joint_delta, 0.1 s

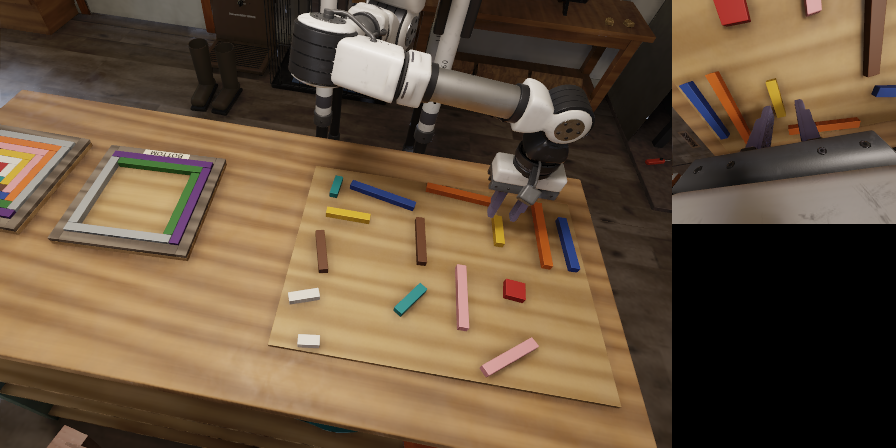R joints 20 107 -90 113 -74 84 93, 595 275 79, -1 0 -100, -1 -100 0, 31. Torso joints 577. Base. Camera 1125 13 641, -61 -6 -79, -17 98 6

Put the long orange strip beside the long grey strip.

R409497478440495496529500
